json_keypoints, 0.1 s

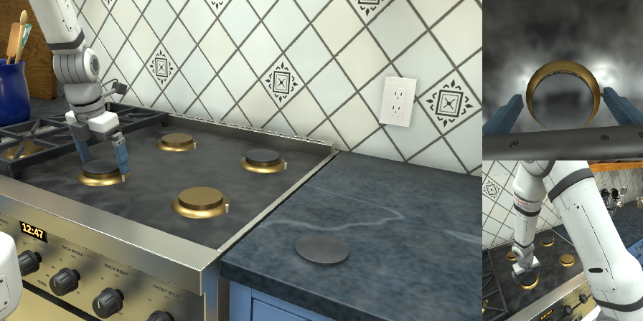R 504 101 19, 22 1 -98, 0 -100 -1, 110. Camera -123 -605 369, 81 46 -35, 50 -86 3
{"arm": {"points": [477.9, 100.0, 136.5, 504.4, 166.0, 20.1, 504.0, 36.3, 18.7]}}

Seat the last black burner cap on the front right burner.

{"arm": {"points": [478.1, 100.3, 144.2, 504.6, 166.1, 27.7, 504.1, 36.4, 26.5]}}
